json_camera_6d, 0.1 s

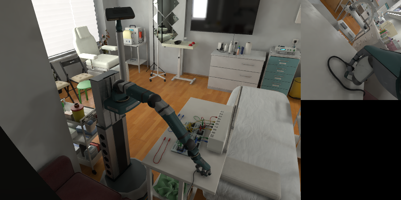R 341 493 1268, -3 91 42, 83 26 -49, 1, tips 19 35 107, 18 56 108, 7 45 63. Base. Camera 1915, -3 -87 -49
{"arm": {"position": [0.341, 0.493, 1.268], "rotation": [0.553, -0.331, 0.765, 0.833, 0.256, -0.491], "gripper": 0.001, "thumb": [0.019, 0.035, 0.107], "index": [0.018, 0.056, 0.108], "middle": [0.007, 0.045, 0.063]}, "base": [0.000, 0.000, 0.000]}

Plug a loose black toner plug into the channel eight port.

{"arm": {"position": [0.340, 0.500, 1.268], "rotation": [0.554, -0.330, 0.764, 0.832, 0.257, -0.492], "gripper": 0.000, "thumb": [0.019, 0.041, 0.103], "index": [0.020, 0.051, 0.104], "middle": [0.007, 0.045, 0.063]}, "base": [0.000, 0.000, 0.000]}
